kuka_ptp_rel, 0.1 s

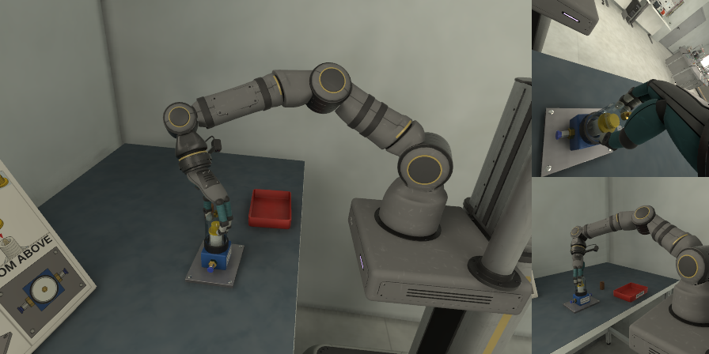R joints 19 56 46 65 -4 88 -115, 490 125 960, 0 1 -100, -69 72 0, 42, tips 13 11 105, 17 67 106, 4 66 106. Torso joints 560. Base. Camera 362 700 1371, 5 -89 -46, -100 -8 5

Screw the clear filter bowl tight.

GRIP(23.6)
SET_thumb({thumb_x 1.0, thumb_y 9.9, thumb_z -4.1})
SET_index({index_x 0.0, index_y -7.1, index_z -2.2})
SET_middle({middle_x 0.0, middle_y -3.5, middle_z -1.3})
